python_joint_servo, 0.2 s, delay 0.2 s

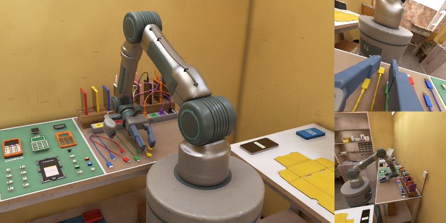R joints -28 54 105 7 92 1, 278 165 43, -88 -33 -33, -36 93 2, 24. Torso joints 171. Base. Camera -764 212 622, 91 -11 -39, -11 -99 3
arm.servo_j([-0.488, 0.943, 1.825, 0.121, 1.602, 0.022])
arm.gripper.move(0.024)
torso.move(0.171)
base.move(0.000, 0.000, 0.000)

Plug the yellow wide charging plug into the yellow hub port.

arm.servo_j([-0.483, 0.957, 1.826, 0.115, 1.592, 0.021])
arm.gripper.move(0.021)
